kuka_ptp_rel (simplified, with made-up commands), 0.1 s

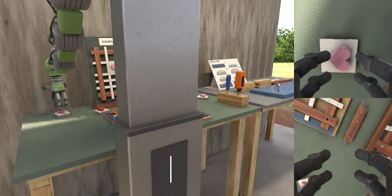R joints 30 9 70 39 105 165 49, 502 -443 1101, 0 0 -100, 90 44 0, 35, tips 18 -25 146, 18 25 146, -18 25 146, -18 -26 146. L joints 3 39 9 42 145 110 -24, 643 230 901, 0 0 -100, 97 25 0, 36, tips 18 26 147, 18 -26 146, -18 -26 147, -18 26 147. Torso joints 817. Base. Camera -606 316 1210, 85 -47 -24, -49 -87 -3

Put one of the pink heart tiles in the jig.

R: GRIP(34.5)
L: PTP_REL {A1 -0.09, A2 -0.20, A3 -0.72, A4 0.10, A5 0.78, A6 -2.00, A7 1.05}
L: GRIP(35.5)
